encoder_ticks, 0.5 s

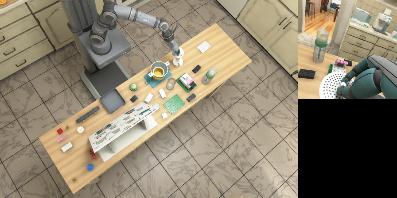R joints -44 16 4 92 -39 43 95, 468 351 203, 13 38 -92, 95 -30 1, 1, tips 13 30 105, 14 50 106, 5 38 53. Torso joints 526. Base. Camera 924 -331 1500, -22 24 -95, 59 80 7
1549,2227,2089,3090,1602,2532,3127,1,13,30,105,14,50,106,5,38,53,526,0,0,2048

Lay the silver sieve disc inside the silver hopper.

1633,2065,2025,3344,1569,2425,3155,0,14,41,101,15,41,102,5,38,53,526,0,0,2048
